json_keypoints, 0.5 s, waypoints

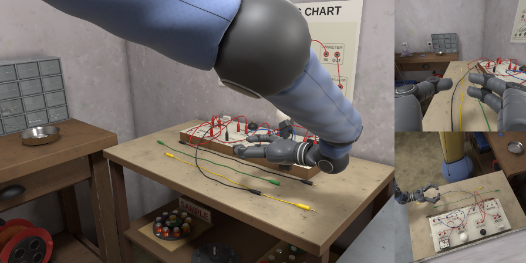R 725 -437 130, 13 98 -12, 99 -14 -10, 28, tips 0 -26 158, 15 25 160, -15 25 161. Base. Camera -93 -909 496, 75 58 -32, 60 -80 -4
{"arm": {"points": [709.9, -555.3, 144.7, 701.3, -433.8, 132.5, 748.9, -440.5, 127.8], "thumb": [0.0, -26.0, 158.5], "index": [15.2, 24.8, 160.4], "middle": [-15.2, 24.9, 160.6]}, "base": [0.0, 0.0, 0.000]}

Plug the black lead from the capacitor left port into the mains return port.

{"arm": {"points": [716.2, -558.5, 176.0, 681.5, -457.7, 116.1, 728.3, -458.5, 106.6], "thumb": [0.0, -26.2, 159.3], "index": [15.2, 24.1, 160.3], "middle": [-15.2, 24.8, 160.5]}, "base": [0.0, 0.1, 0.000]}
